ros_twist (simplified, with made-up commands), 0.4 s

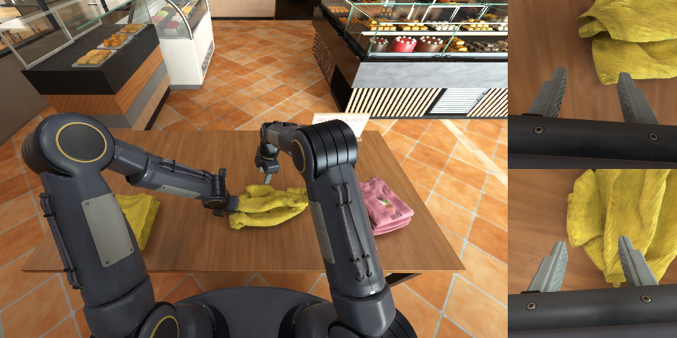R 579 -41 952, 4 9 -100, -95 -31 -7, 51. L 443 106 917, 28 -2 -96, -17 -98 -3, 51. Base. Head 0 49. Camera 52 0 1593, 66 0 -75, 0 -100 0

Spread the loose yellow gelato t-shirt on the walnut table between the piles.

right_twist: {linear: {x: 0.043, y: 0.101, z: -0.093}, angular: {x: 0.03, y: 0.10, z: -0.50}}
right_gripper: {position: 0.051}
left_twist: {linear: {x: -0.005, y: -0.037, z: -0.060}, angular: {x: -0.01, y: -0.03, z: 0.16}}
left_gripper: {position: 0.051}
cmd_vel: {linear: {x: 0.000, y: 0.000}, angular: {z: 0.000}}
head: {pan: 0.00, tilt: 0.00}
